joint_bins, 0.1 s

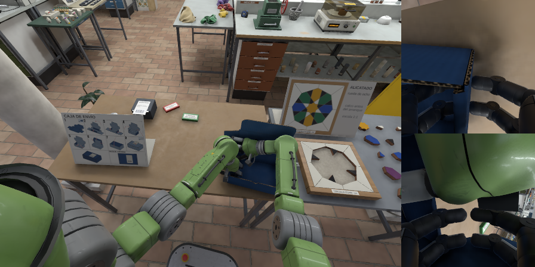R joints 2 2 45 43 84 -98 -60, 578 -12 105, 17 79 -58, 3 59 81, 3, tips 19 -9 130, 18 11 130, -18 10 130, -18 -10 131. L joints -26 -8 58 40 34 -94 -39, 504 -38 21, 14 -18 -97, 5 98 -17, 5, tips 18 10 128, 18 -12 129, -18 -13 130, -18 9 129. Torso joints 762. Base. Camera 102 17 803, 60 14 -78, 22 -97 0

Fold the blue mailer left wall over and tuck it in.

128 128 128 128 128 128 128 31 128 127 128 128 128 128 128 128 128 128 128 128 128 128 128 128 128 128 128 0 128 128 128 128 128 128 128 128 128 128 128 128 128 128 128 128
